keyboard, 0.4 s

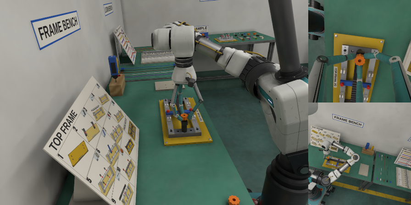R 86 424 688, 0 100 0, -94 0 35, 22, tips 0 -17 199, 16 9 199, -15 9 199. Base. Camera 510, -3 46 89, 100 7 0

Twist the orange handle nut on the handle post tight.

> e38 x15
